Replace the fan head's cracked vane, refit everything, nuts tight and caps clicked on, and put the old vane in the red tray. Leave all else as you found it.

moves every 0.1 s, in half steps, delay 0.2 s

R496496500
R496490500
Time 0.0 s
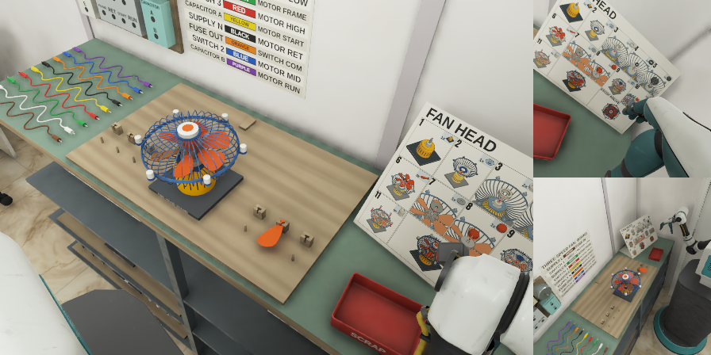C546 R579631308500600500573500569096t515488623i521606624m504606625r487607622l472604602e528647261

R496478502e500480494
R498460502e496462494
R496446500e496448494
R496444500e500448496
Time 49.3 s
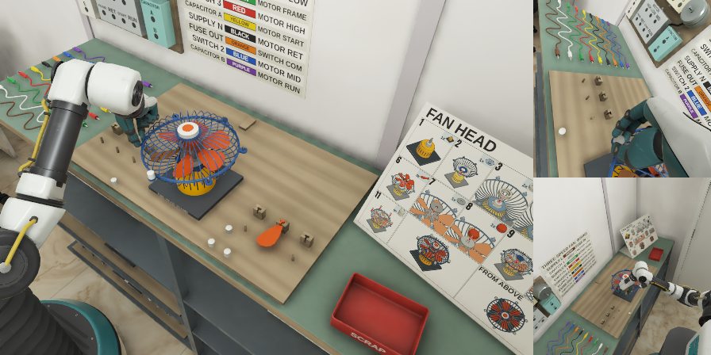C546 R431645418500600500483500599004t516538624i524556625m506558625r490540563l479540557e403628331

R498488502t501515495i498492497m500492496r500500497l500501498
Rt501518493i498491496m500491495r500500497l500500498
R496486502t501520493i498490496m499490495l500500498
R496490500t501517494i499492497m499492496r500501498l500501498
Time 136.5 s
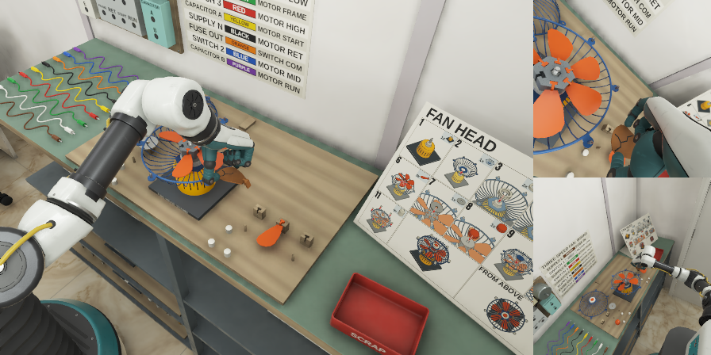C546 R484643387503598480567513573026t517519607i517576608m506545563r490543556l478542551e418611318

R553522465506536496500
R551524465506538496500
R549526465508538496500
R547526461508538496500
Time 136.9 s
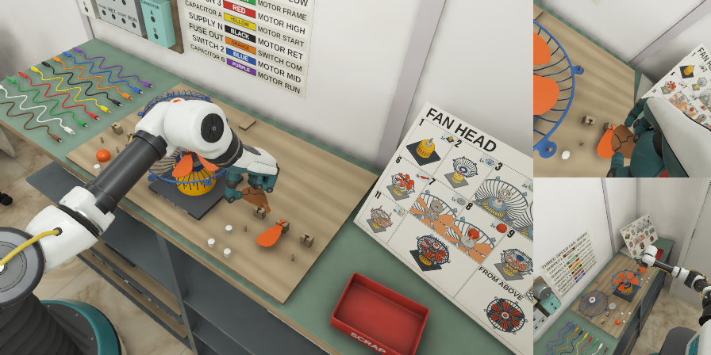C546 R497650379500599486587507549026t517519607i517576608m506545563r490543556l478542551e417611319

R547524461508538496500
R545524461506538496500
R543526459506538496500
R541524457508538496500
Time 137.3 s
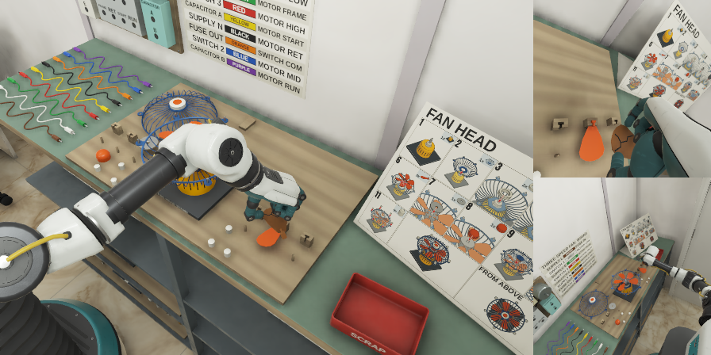C546 R508656370498600492597503523026t517519607i517576608m506545563r490543556l478542551e418612322

R539524459508536496500
R535522461506536496500
R527518464506532496500
R514508478504518496500
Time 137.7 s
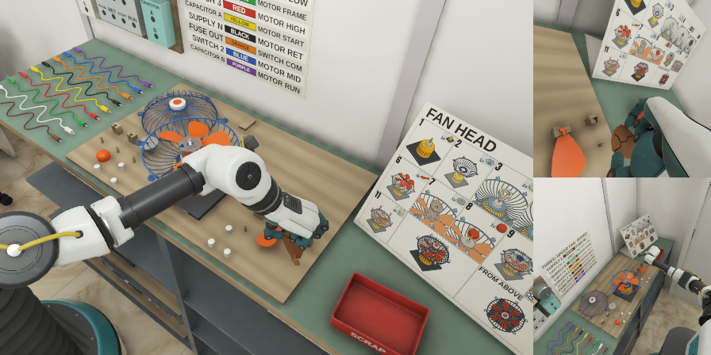C546 R517662362499600498600501496026t517519607i517576608m506545563r490543556l478542551e419612328

R502500492500506498500
hold
hold
hold
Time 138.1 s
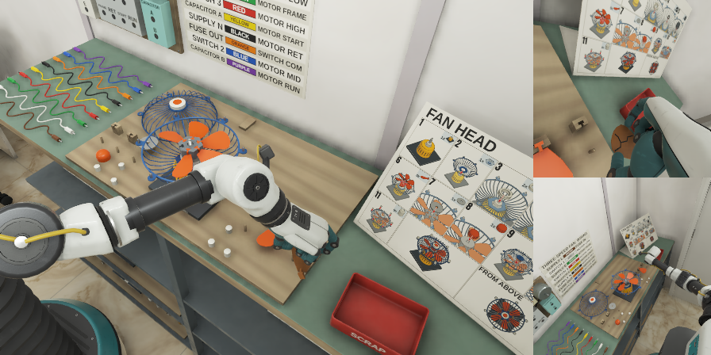C546 R519664359500600500599500487026t517519607i517576608m506545563r490543556l478542551e419612330

hold
B500498500
B501491500
B501481499
B502472498
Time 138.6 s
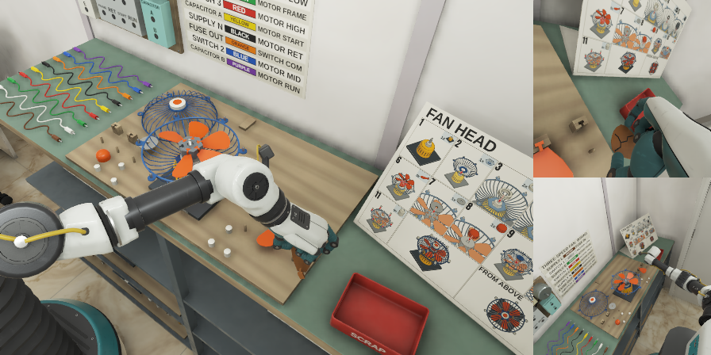C546 R519663359500600500599500488026t517519607i517576608m506545563r490543556l478542551e420612330

B503465498
B503460498
B503457498
B503456498
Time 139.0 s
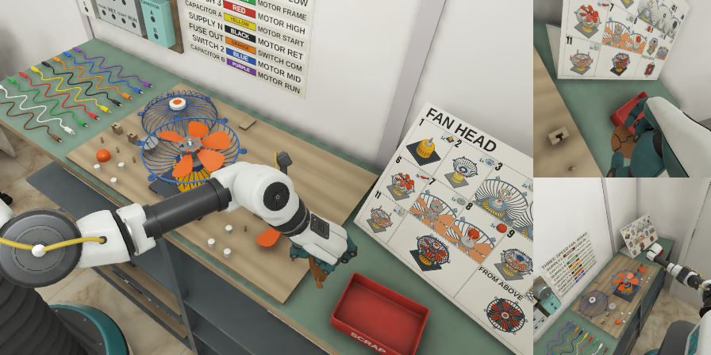C546 R531664351500600500599500487026t517519607i517576608m506545563r490543556l478542551e433612323

B503458498
B503463498
B503470499
B502478499
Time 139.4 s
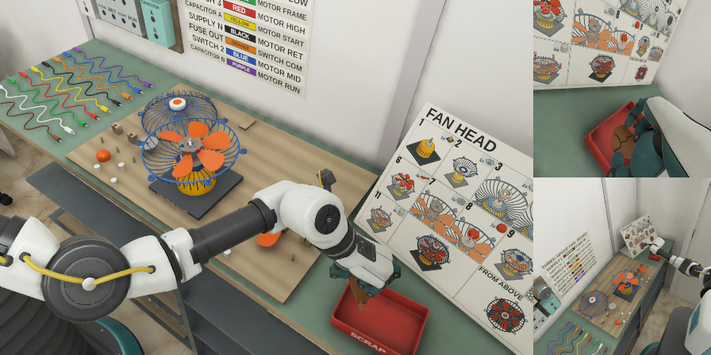C546 R548664342500600500599500486026t517519607i517576608m506545563r490543556l478542551e449612313

B501487499
hold
hold
hold
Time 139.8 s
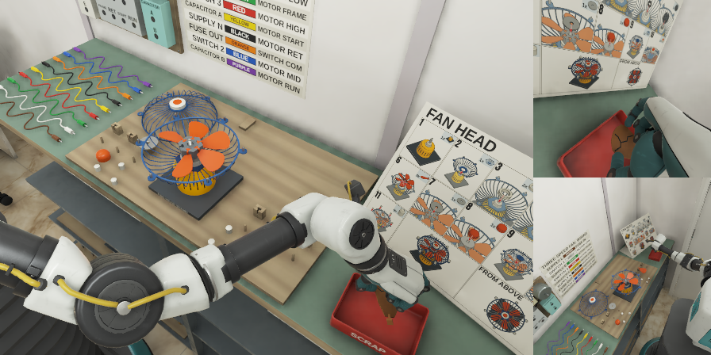C546 R556664338500600500599500486026t517519607i517576608m506545563r490543556l478542551e455612310

hold
hold
hold
hold
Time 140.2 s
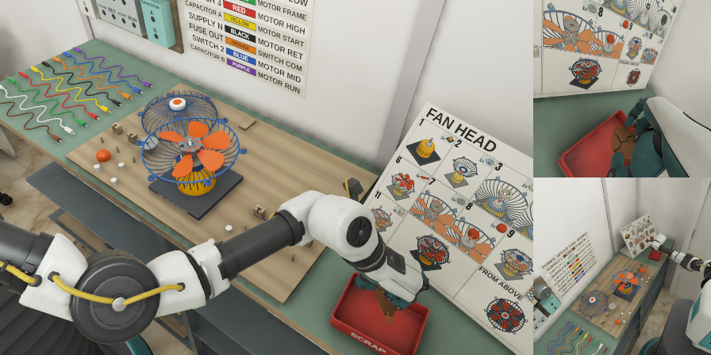C546 R555663338500600500599500486026t517519607i517576608m506545563r490543556l478542551e455612311

hold
hold
R496520500
R498546498
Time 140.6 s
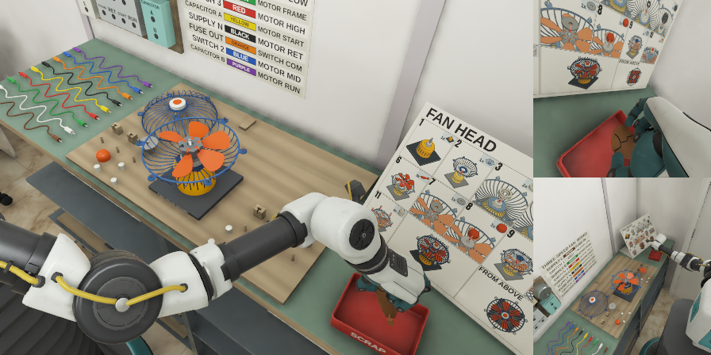C546 R555664338500600500599500486026t517519607i517576608m506545563r490543556l478542551e455612310

R498552500
R498544502
R496538500
R494534498t500504499i500494498
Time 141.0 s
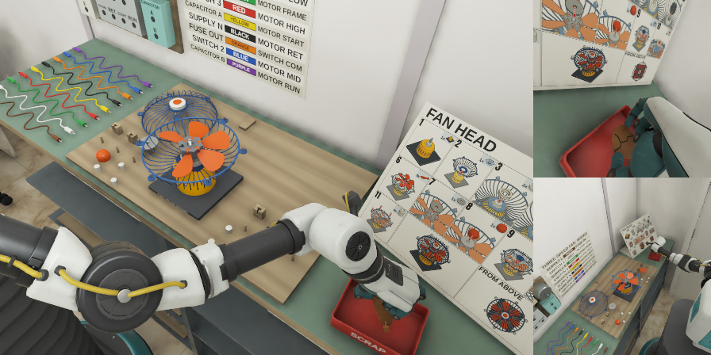C546 R555673338500600500599500486026t517519607i517576608m506545563r490543556l478542551e454614317

R496518498t500501500i500498500
Rt499499500i500501500
R496494500t499497501i500504500
Rt499495503i499505503
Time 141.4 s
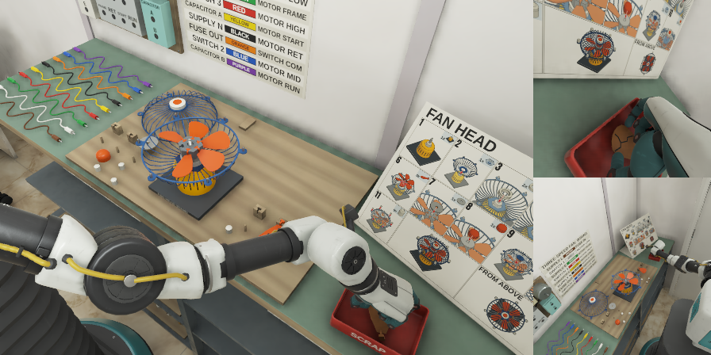C546 R555680338500600500599500486026t516519607i516575608m506545563r490543556l478542551e454614321

Rm500499504r500499502l500499501
Rm500500506r500498506l501498505
Rt500499500m500500507r500499504l500498504
Rm500500506r500497504l501498504
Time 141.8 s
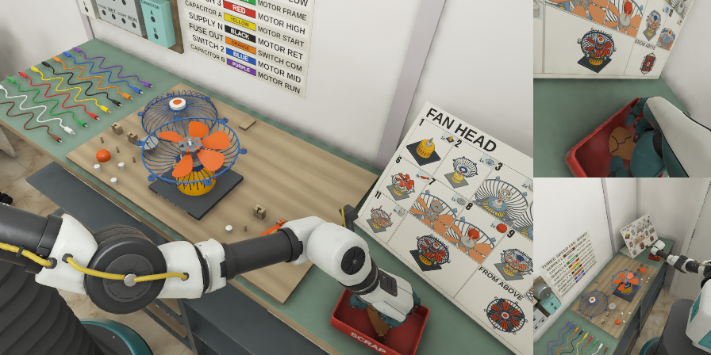C546 R555680338500600500599500486033t515514610i515580611m506544565r490542557l478541551e454614320

Rm500499505r500498504l500499504
Rl501499504
Rm500500502l500500503
Rr500500502
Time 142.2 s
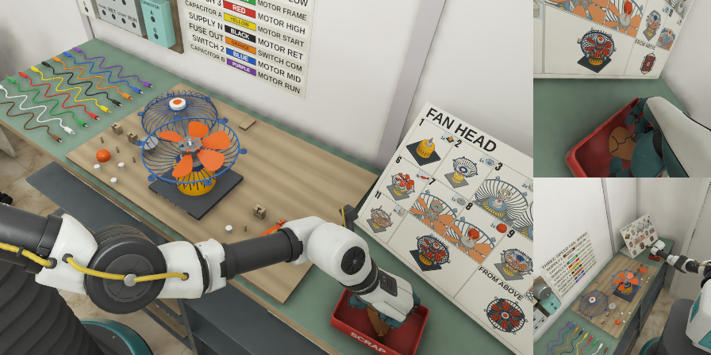C546 R555680338500600500599500486033t515513609i515580611m506543573r490539563l478539557e454614320

Rl500500501
Rr500501501
Rr500501501
R494494500
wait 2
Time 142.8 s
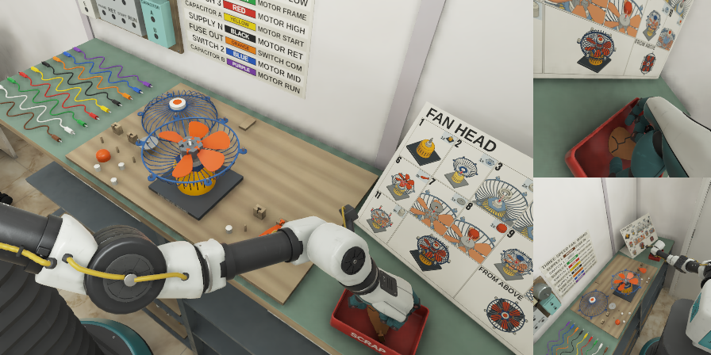C546 R555680338500600500599500486034t515513609i515580611m506544574r490540566l478539560e454614320

hold
R496474500t500499502i500501501
R496452500
R496446500500496500500
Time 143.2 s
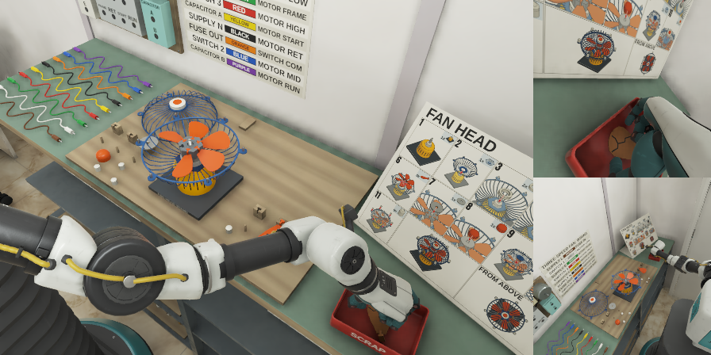C546 R555678338500600500599500486034t515513610i515581611m506544574r490540566l478539560e453614319

R494452502498490500500
R492462508496478502500
R488474516494468502500
R486480520494462502500
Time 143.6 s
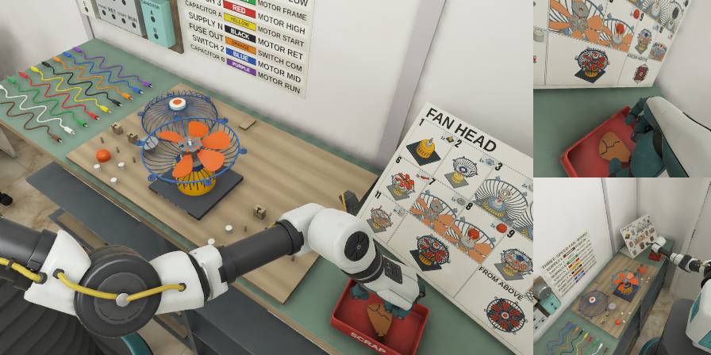C546 R555669338500600498600500494035t515513611i515581612m506544574r490540566l478539560e454613312

R484482522494460502500
R482482524494460502500
R478484526494462502500
R476486526494462502500
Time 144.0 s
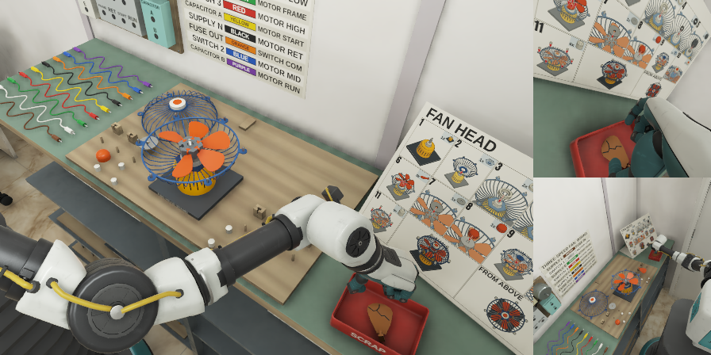C546 R552665343500600493597502523035t515513611i515581612m506544574r490540566l478539560e454613307

R474488526494462502500
R474490528494462502500
R472490528494462502500
R469490529494462502500
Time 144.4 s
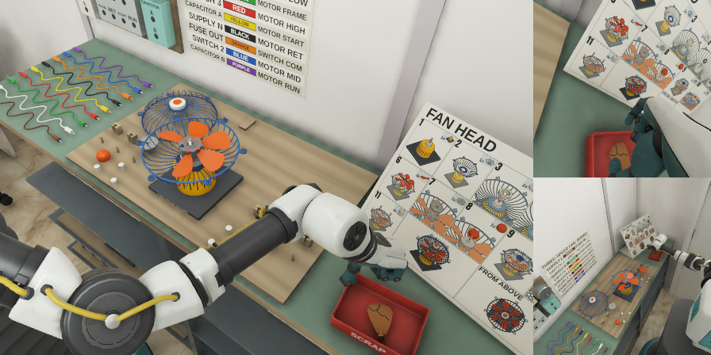C546 R547664348502599488587505550035t515513611i515581612m506544574r490540566l478539560e454612304

R470490527494462504500
R468490527494462504500
R468490527496462502500
R466492525494462502500
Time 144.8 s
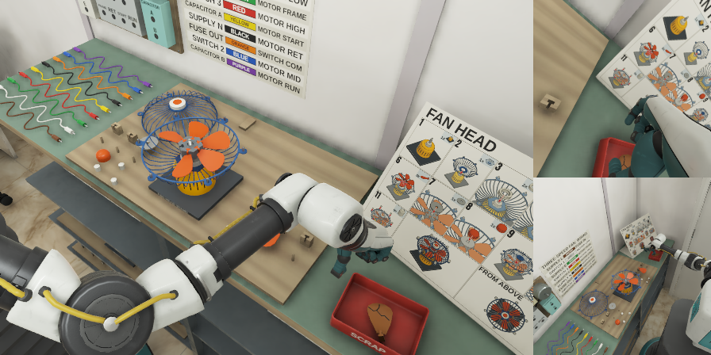C546 R541662354504599484569509572035t515513611i515581612m506544574r490540566l478539560e454611303

R466492525494462502500
R464492525494462504500
R464492523494464504500
R464494521494464502500
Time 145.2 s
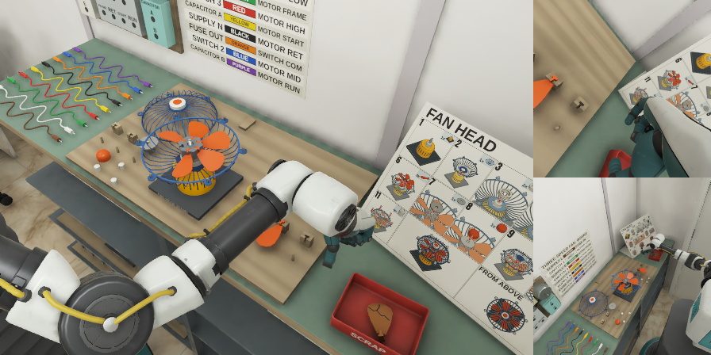C546 R534661360507598481545514588035t515513611i515581612m506544574r490540566l478539560e454612303

R464494521494462502500
R462494519494462504500
R462494519494462504500
R462496517494462504500
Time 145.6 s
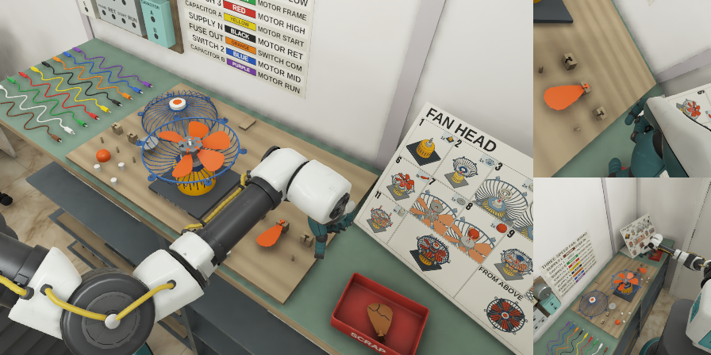C546 R527661364511597479519519596035t515513611i515581612m506544574r490540566l478539560e454612305

R462496517494462504500
R464496515494464504500
R464498515494464504500
R464500513492462504500
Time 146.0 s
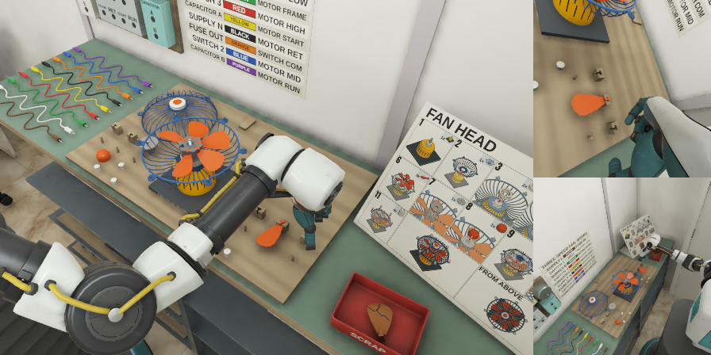C546 R519661368515596478490523597035t515513611i515581612m506544574r490540566l478539560e453613308

R464500513492462504500
R464502511494462504500
R466502509494462504500
R468504507492462504500
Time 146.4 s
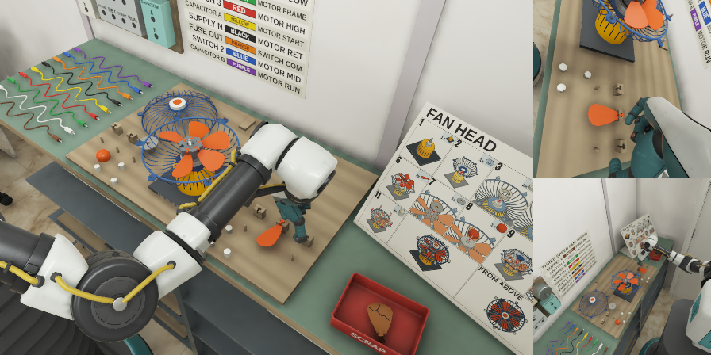C546 R512661371519596478463527589035t515513611i515581612m506544574r490540566l478539560e452616313

R468508505492462502500
R470512505494464502500
R472516504494462504500
R476520502492462504500
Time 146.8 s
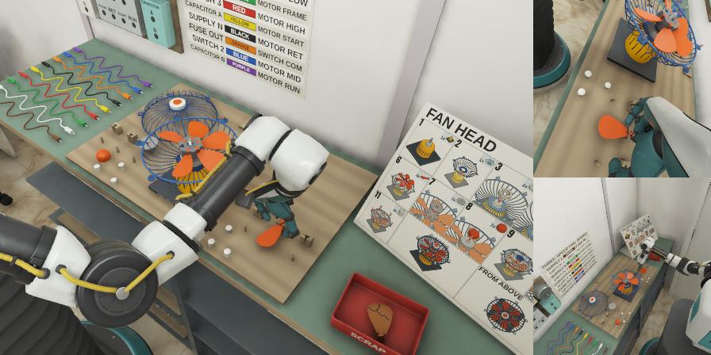C546 R506664372523595479439531573035t515513611i515581612m506544574r490540566l478539560e450618318

R478522502494466502500
R486514502496478500500
hold
hold
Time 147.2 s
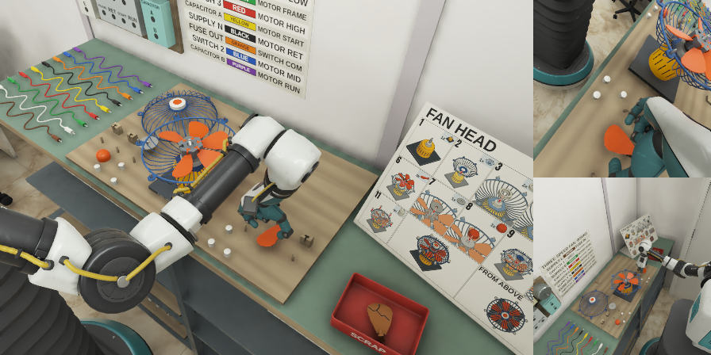C546 R502669373526595481423532555035t515513611i515581612m506544574r490540566l478539560e448620324

hold
hold
hold
R498498500
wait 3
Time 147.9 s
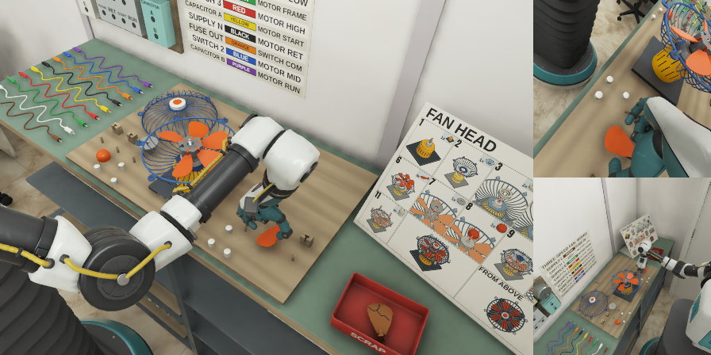C546 R502669373526595481423532555035t515513611i515581612m506544574r490540566l478539560e448620324

R498514498502498498500
R498530496504496494500
R500532496
R502522496
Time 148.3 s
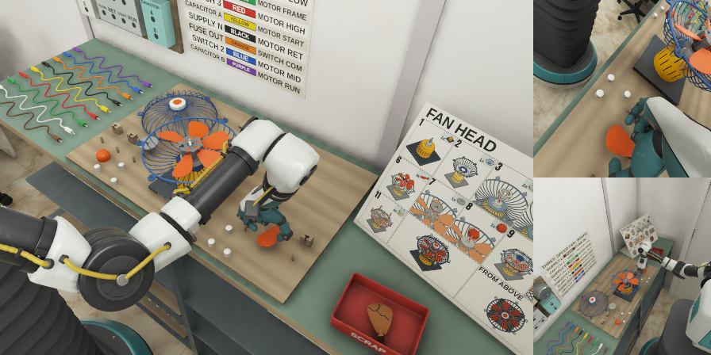C546 R502672373528594483423533555035t515513611i515581612m506544574r490540566l478539560e447622324

R500510498
hold
hold
Rt501505495i501495496
